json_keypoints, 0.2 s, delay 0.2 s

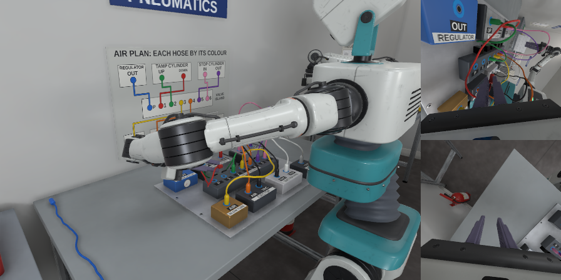R 401 -439 172, 0 0 -100, -46 89 0, 36. L 368 251 104, -32 -87 -36, 30 -46 84, 12. Base. Camera -167 799 462, 67 -66 -33, -70 -71 1
{"right": {"points": [401.2, -439.2, 291.9, 413.9, -463.5, 171.8, 388.4, -414.1, 172.0]}, "left": {"points": [406.5, 356.3, 147.5, 372.4, 244.1, 117.4, 362.8, 258.7, 90.9]}, "base": [0.0, 0.0, 0.000]}

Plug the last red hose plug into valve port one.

{"right": {"points": [401.2, -439.1, 292.0, 413.9, -463.5, 172.0, 388.4, -414.1, 172.1]}, "left": {"points": [348.4, 367.1, 97.9, 322.0, 250.2, 86.4, 311.2, 255.9, 70.5]}, "base": [0.1, -0.1, 0.000]}
